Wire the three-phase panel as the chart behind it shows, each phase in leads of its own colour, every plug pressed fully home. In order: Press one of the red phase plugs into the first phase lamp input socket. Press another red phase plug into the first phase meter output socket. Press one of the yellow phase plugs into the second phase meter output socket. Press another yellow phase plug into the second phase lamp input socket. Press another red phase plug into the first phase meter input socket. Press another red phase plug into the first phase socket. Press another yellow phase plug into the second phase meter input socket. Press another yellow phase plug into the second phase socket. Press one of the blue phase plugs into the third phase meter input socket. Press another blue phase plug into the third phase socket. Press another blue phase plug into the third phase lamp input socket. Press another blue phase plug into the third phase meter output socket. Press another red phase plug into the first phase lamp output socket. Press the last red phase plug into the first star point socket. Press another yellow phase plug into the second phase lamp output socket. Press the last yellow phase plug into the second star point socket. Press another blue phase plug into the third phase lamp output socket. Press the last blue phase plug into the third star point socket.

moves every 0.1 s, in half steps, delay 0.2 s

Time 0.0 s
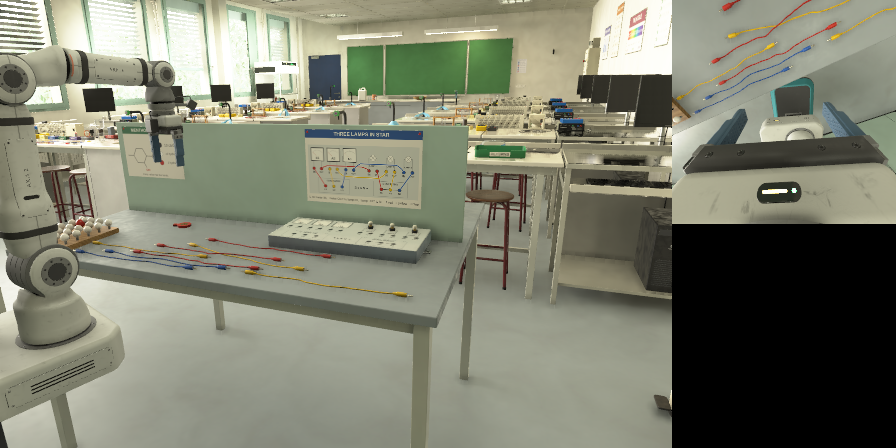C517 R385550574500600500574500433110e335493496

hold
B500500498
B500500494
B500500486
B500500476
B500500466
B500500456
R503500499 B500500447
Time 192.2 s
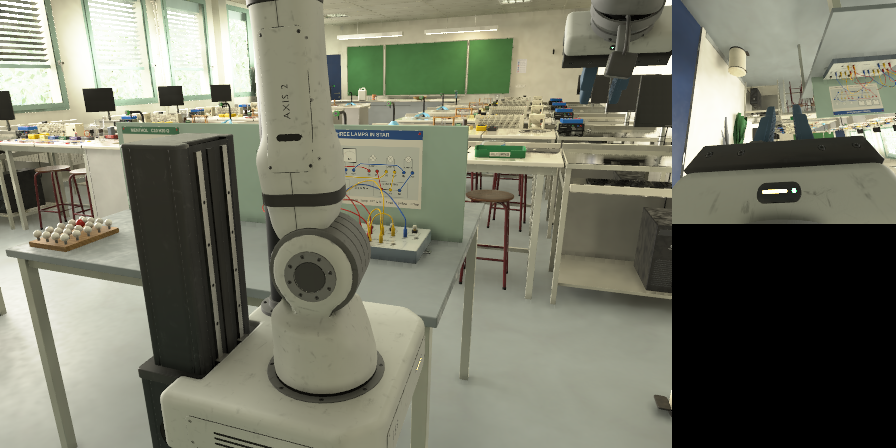C517 R592506416526567569406500535024e487455397

B505507500
B507507504
B510507508
B514507513
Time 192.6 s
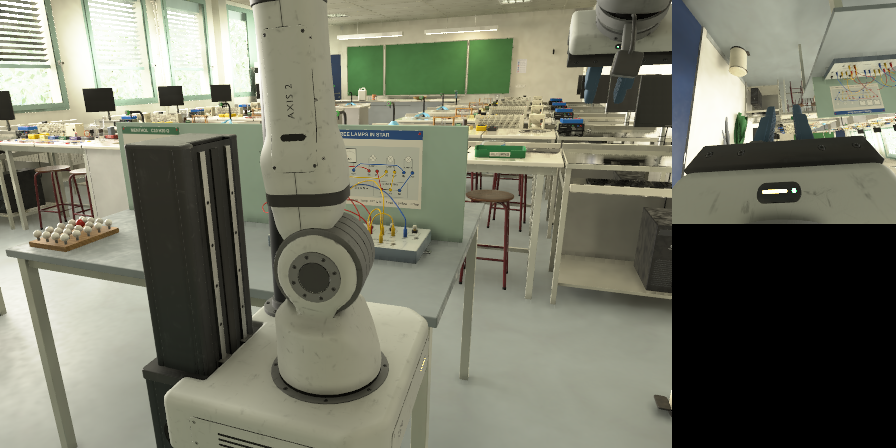C517 R593506415526567569406500535024e488455397

B518508516
B521507517
B523507518
B526507520
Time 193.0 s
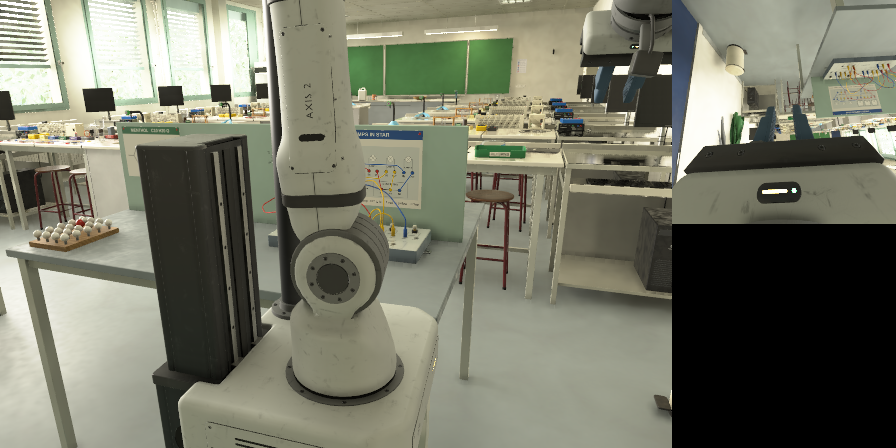C517 R599506419523567570405500531024e495455395

R499500502 B529507522
B532507522
B534506525
B537506527
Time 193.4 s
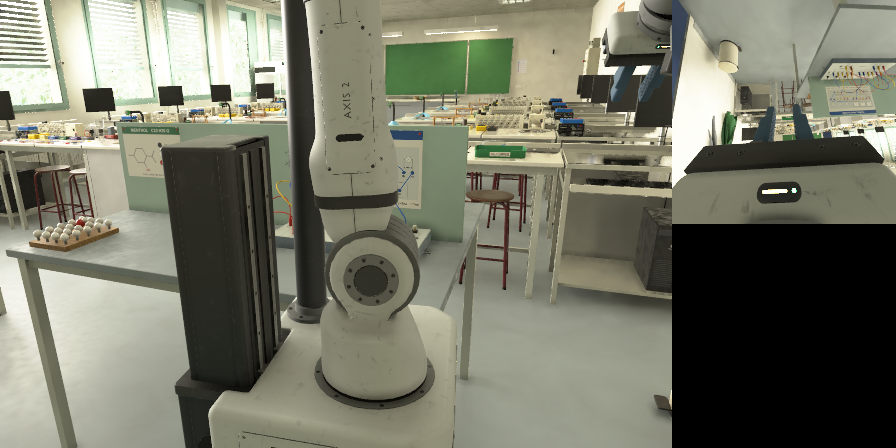C517 R608506424518567572403500524024e506455392

B540507531
B542507535
B544506536
B547506539
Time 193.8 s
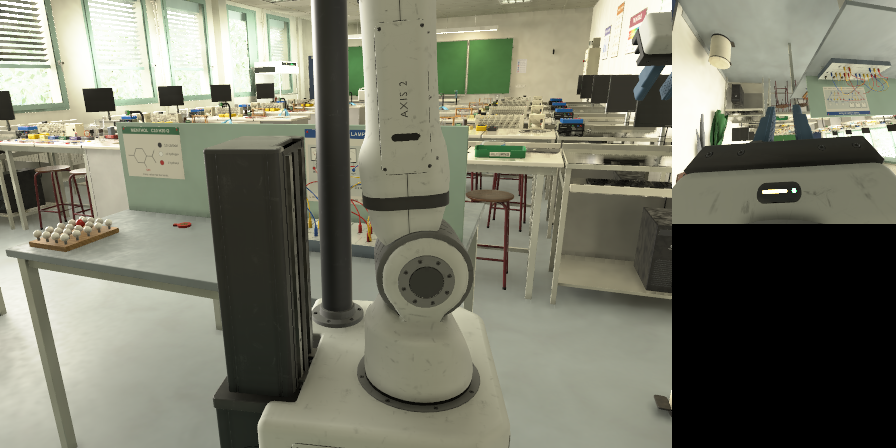C517 R620506430511567573401500515024e521455390

B549507543
R503502503 B551507546
B552507548
B554508550
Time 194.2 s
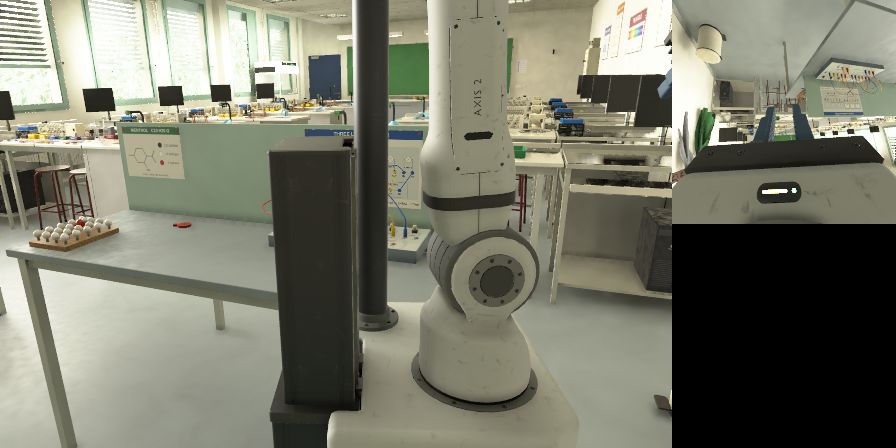C517 R635506440503567574400500504024e541455389

B556508552
B557508552
B558508551
B560509551
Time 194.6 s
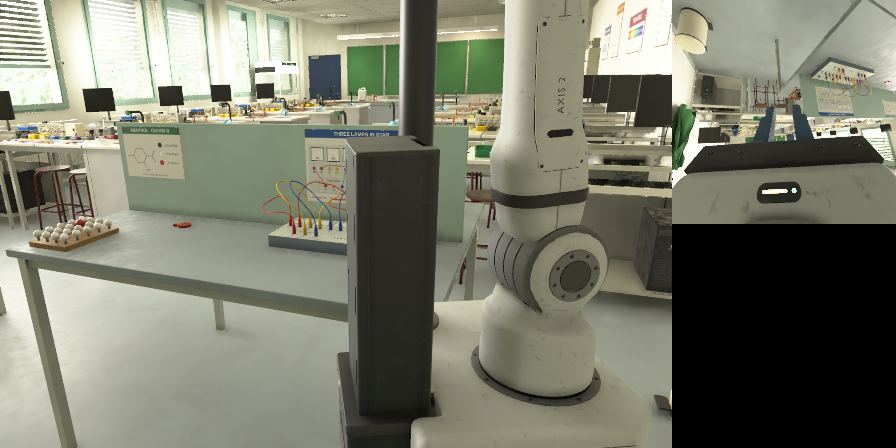C517 R649506454493567574401500490024e563455390

B560508551
B561508553
B562509554
B563510553
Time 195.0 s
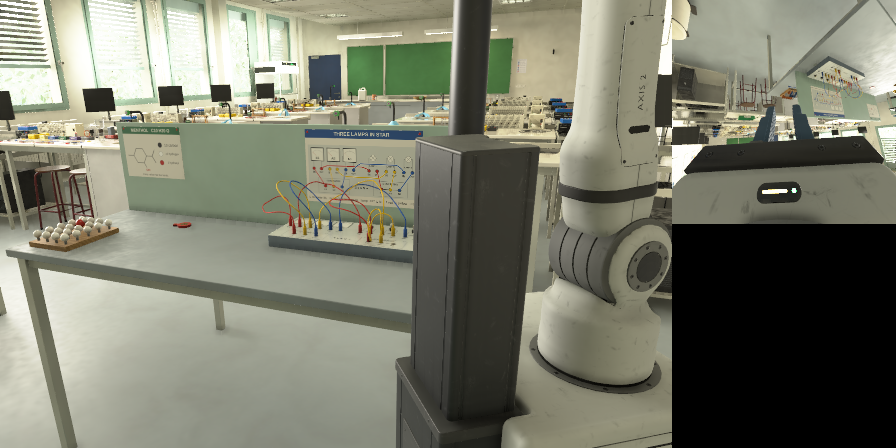C517 R662506470482567572403500475024e587455395

B563508551
B563509552
B564510551
B563510552
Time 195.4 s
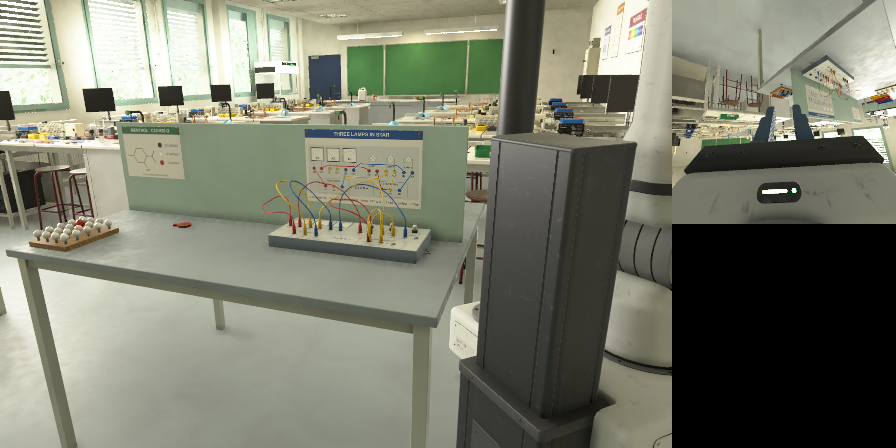C517 R673506489471567569408500461024e610455403

B563509553
B565511552
B564511552
B559508547
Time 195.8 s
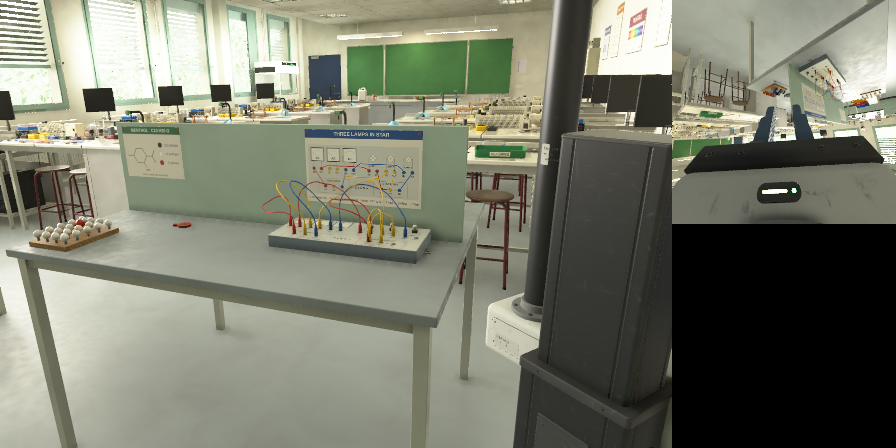C517 R681506510461567563415501447024e632455416

B558509547
B558511542
B555510543
B553509544
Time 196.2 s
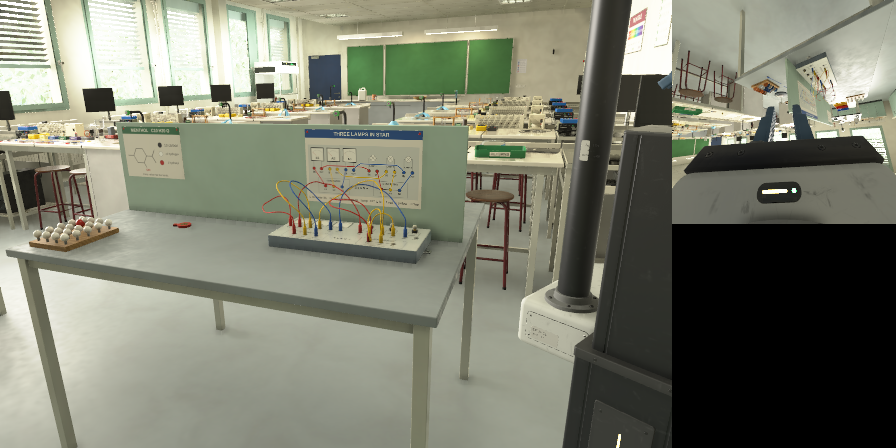C517 R686506531452567557423500436024e651455430

B553511543
B551512542
B547510540
B545511539
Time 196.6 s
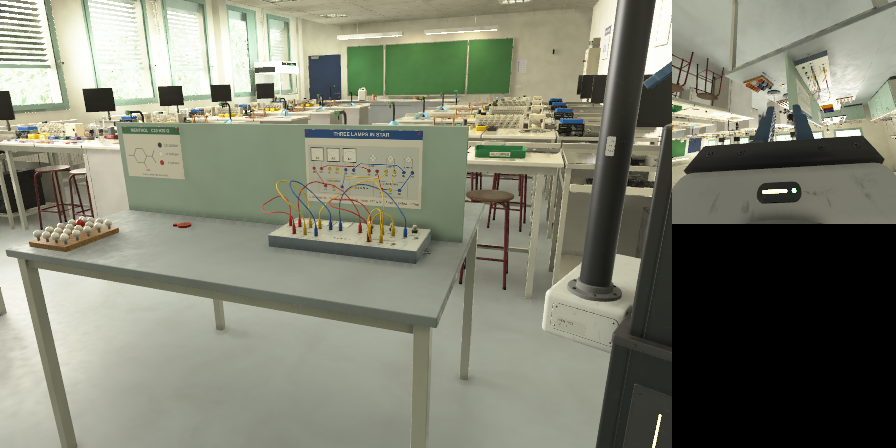C517 R689507551446567550432500427024e667455446

B543512535
B540512534
B537511530
B535512526
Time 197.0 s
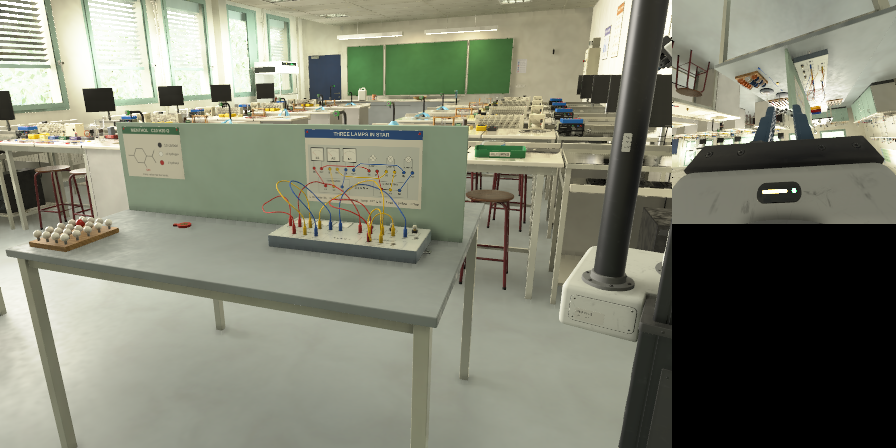C517 R688507567440567543441500419024e679455460

B532512523
B529512521
B526512519
R502498494 B523513515
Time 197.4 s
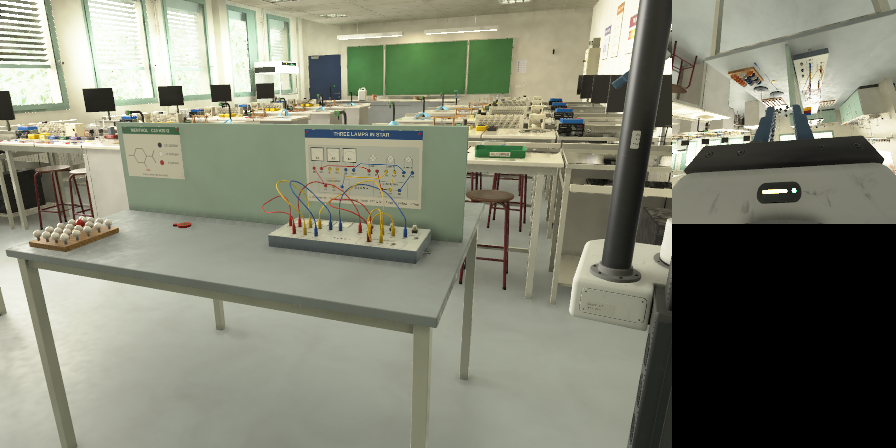C517 R687506579436567538449500414024e687455472

B520513512
B518513509
B515513506
B512513501
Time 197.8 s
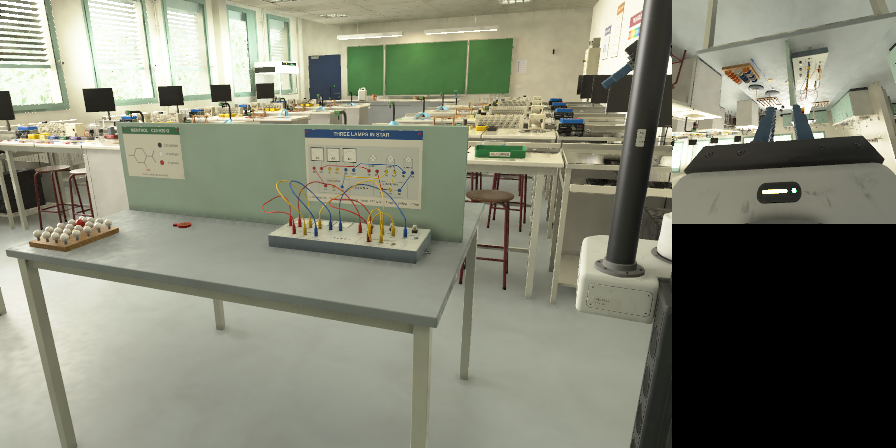C517 R685506587434567534455500411024e691455481

B509513501
B506513500
B503513499
hold
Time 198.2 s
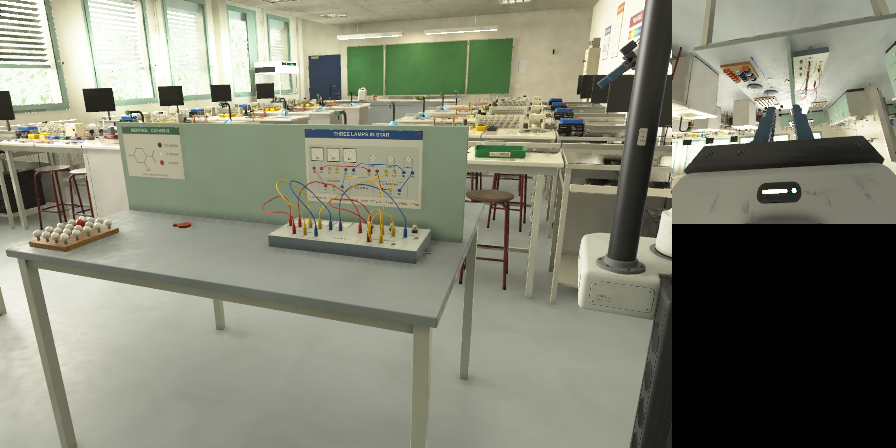C517 R685506591434567533456500410024e693455485

hold
B500500500
B502500502
B505500505
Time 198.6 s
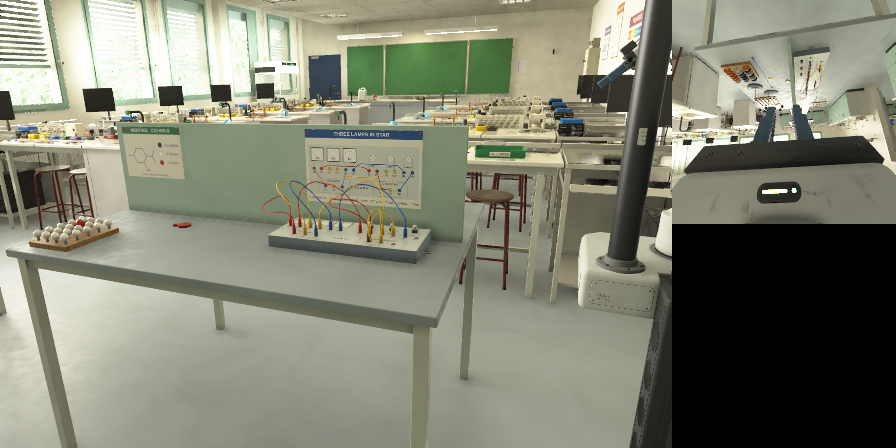C517 R685506592434567533456500410024e694455486

B510500511
B517500518
B523500524
B528500529
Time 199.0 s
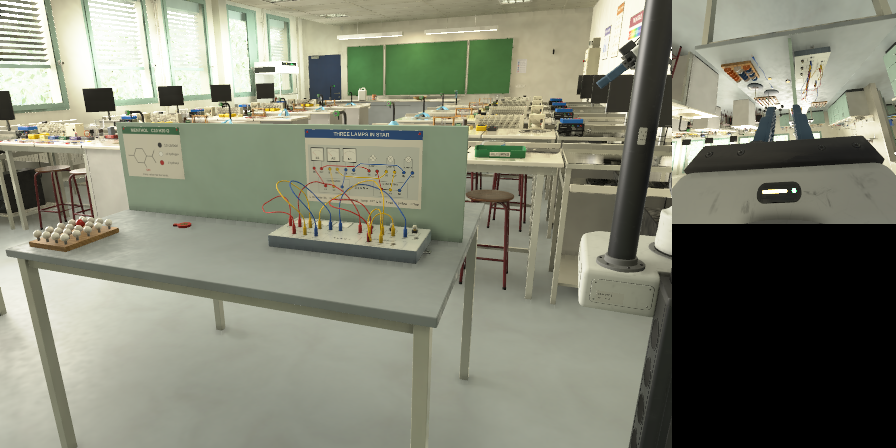C517 R685506595433567532457500410024e695455489

R500500500 B533500534
B539501538
B543501543
B547501547
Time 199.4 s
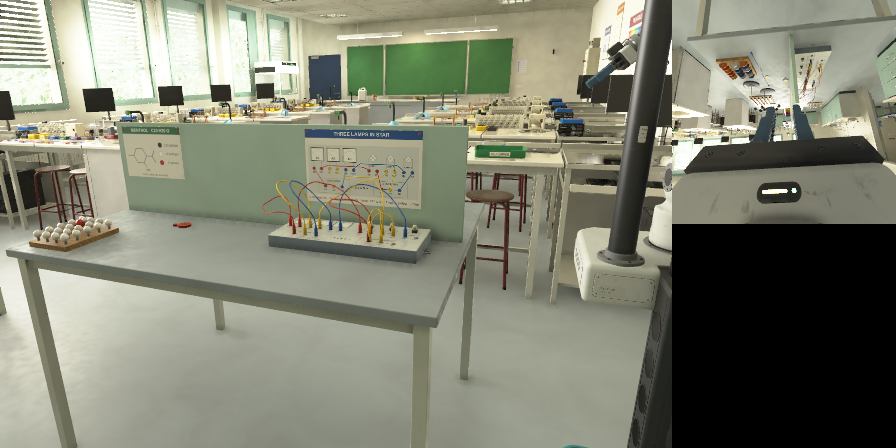C517 R681506606431567527464500407024e700455501

R500500500 B550501552
B553502557
B555503561
B556503563
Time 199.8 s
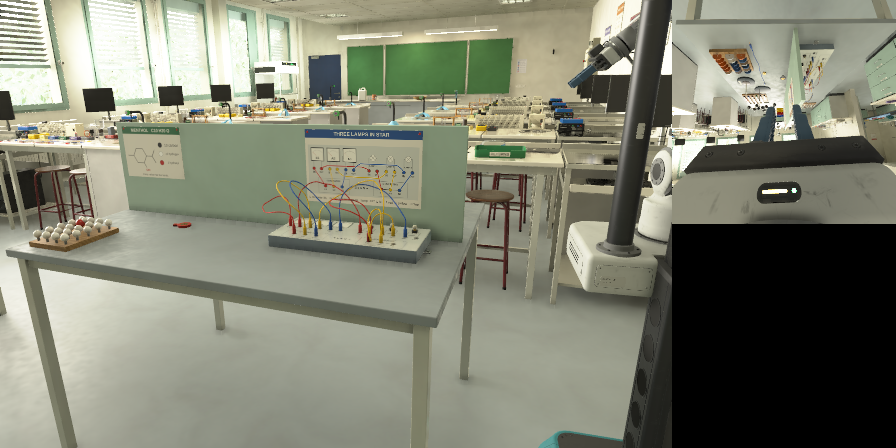C517 R676506623428567519474500403024e705455521

B557504565
R498500499 B558505567
B557505567
B557506565
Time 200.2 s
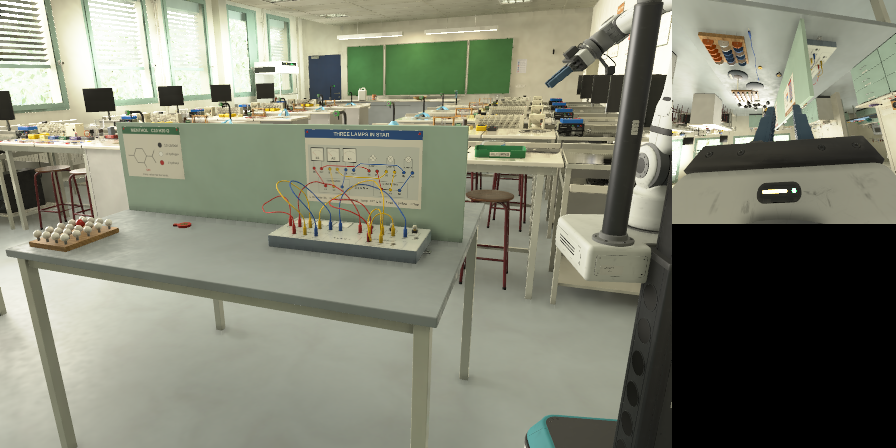C517 R666506642426567509488500401024e709455544

B556508561
B554508555
B550507549
B548508544
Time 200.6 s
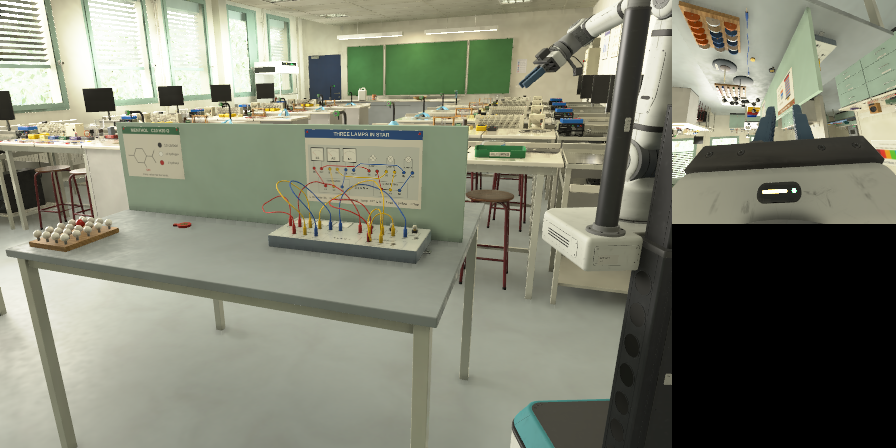C517 R651507657426567497504500400024e709455567

R501498498 B545509534
B541509529
B536508524
B532509519
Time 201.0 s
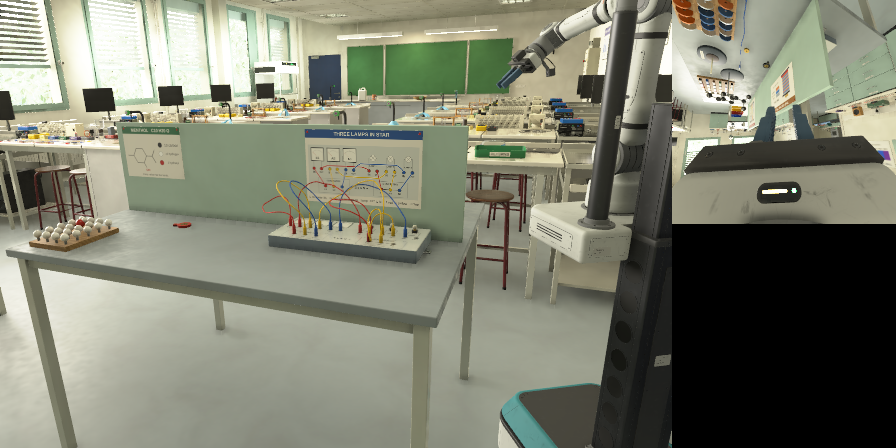C517 R638506667427567488517500401024e708455585

B528509514
R499502502 B523509510
B518509505
B512510499
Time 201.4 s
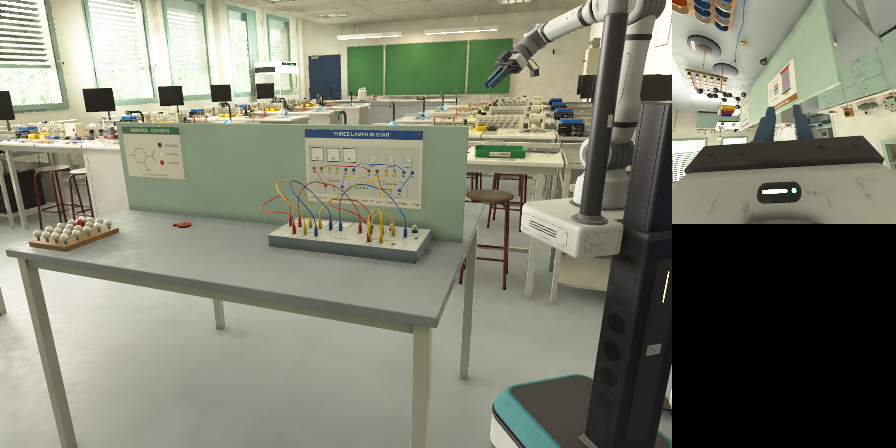C517 R631506672428567483523500403024e705455596

hold
hold
hold
hold
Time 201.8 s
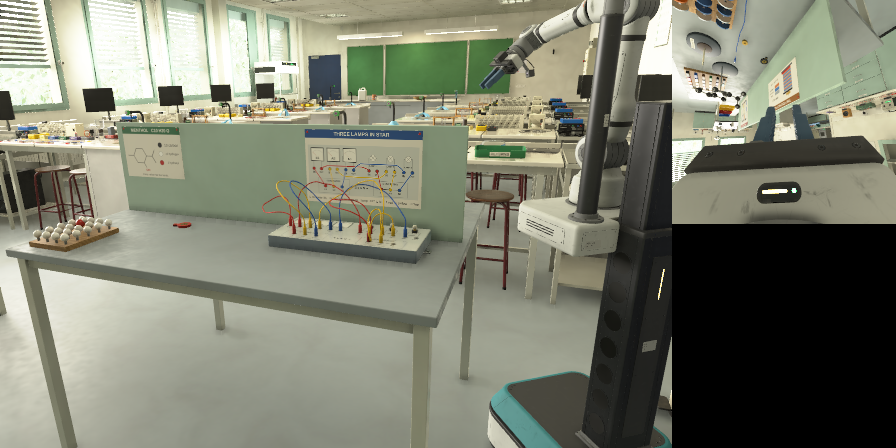C517 R630506674428567482524500403024e705455599

hold
hold
R492528499500480500500 B500500500
R484556499500458500500
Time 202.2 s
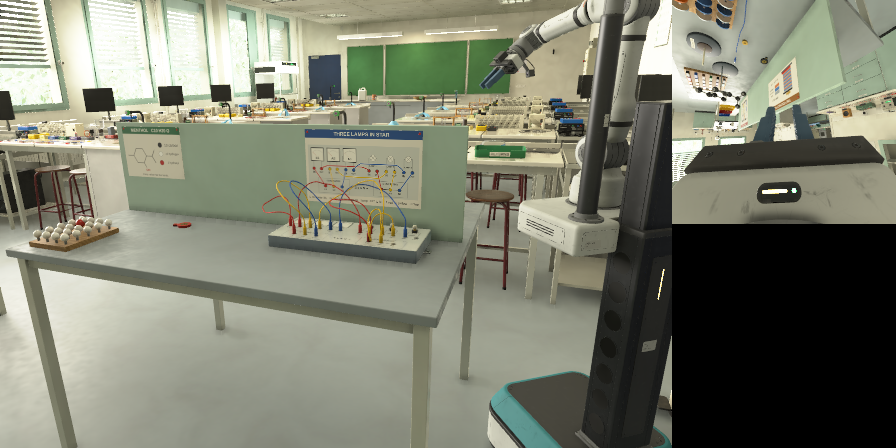C517 R630506674428567482524500403024e705455599

R478576503498446499500
R478576503498444499500
R481574500498444499500
R482574498500444500500
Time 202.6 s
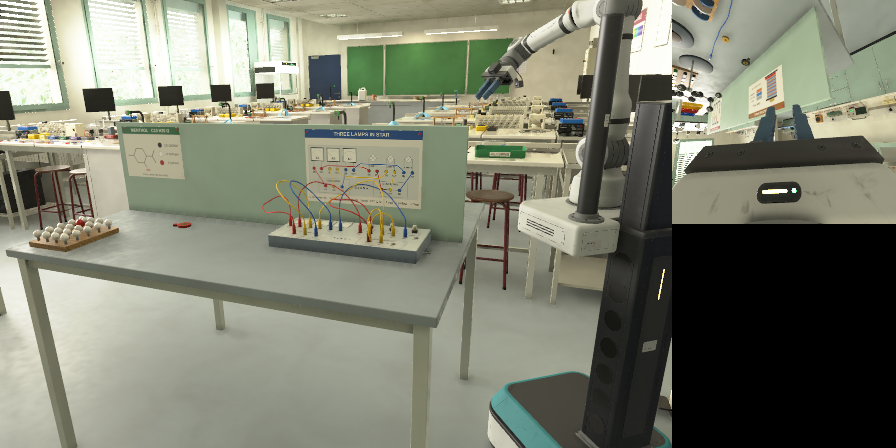C517 R626519675438567460554499416024e698455616

R482576503499444502500
R482576503497444501500
R484574503498444499500
R484574503500444500500
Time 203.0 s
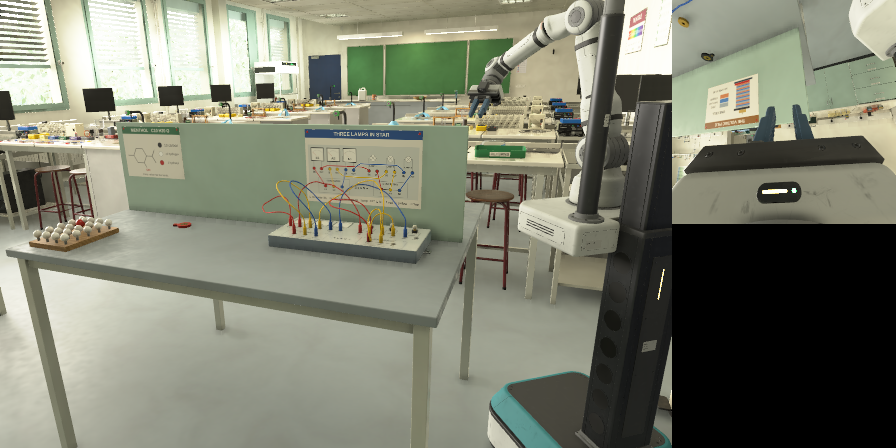C517 R623535675458566438583499444024e687459635

R484574505500444500500
R485576508500444500500
R485576508498444499500
R485576508498444499500
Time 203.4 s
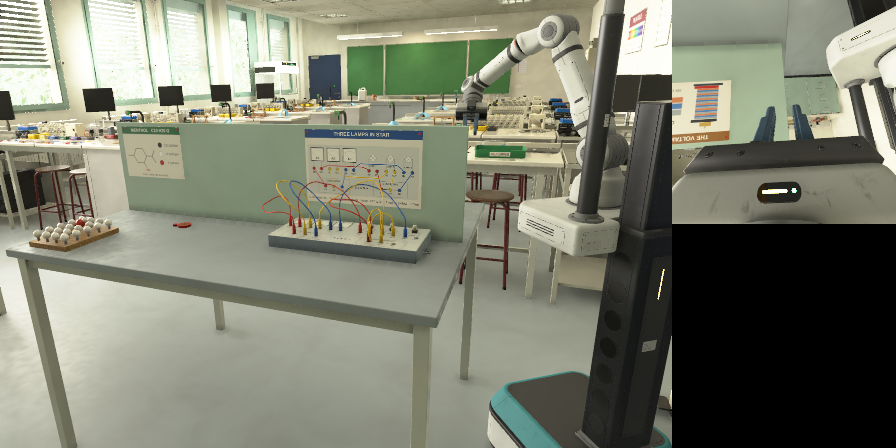C517 R620550676486566426598499480024e673468650

R485574508500444500500
R486574510500444500500
R486574510500444500500
R486576512500444500500
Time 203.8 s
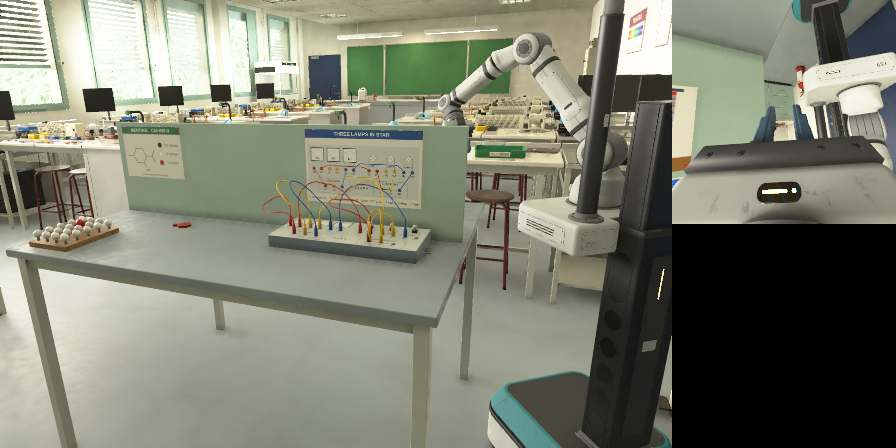C517 R616565678516565426598499520024e658480659

R485576514500444500500
R485574514500444500500
R482574515500444500500
R482576515500444500500
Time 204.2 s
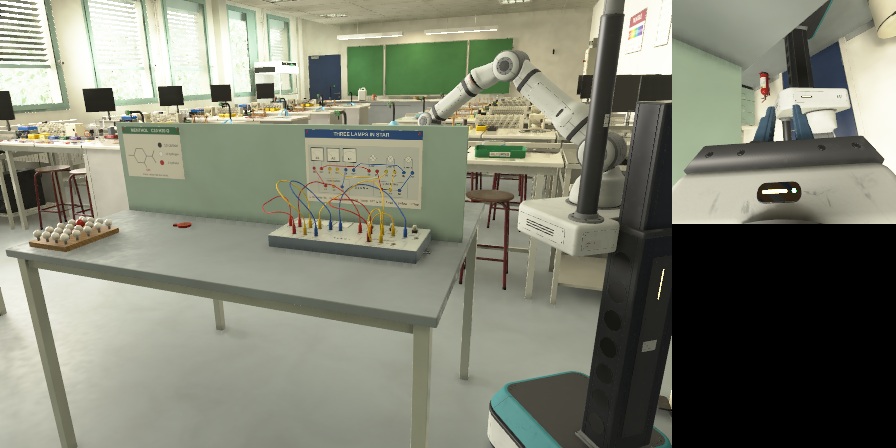C517 R613581681544565437582499557024e644493663

R482576517500444500500
R484574518500444500500
R484574518500444500500
R484576518499444502500
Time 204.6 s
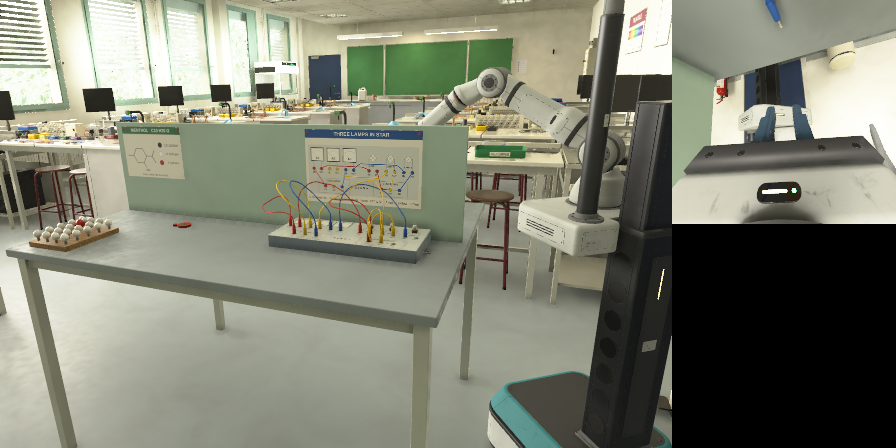C517 R610596685565564459554499584024e632506661

R484578516499444502500
R486578517500444500500
R492572512500450500500
R495564509502460501500
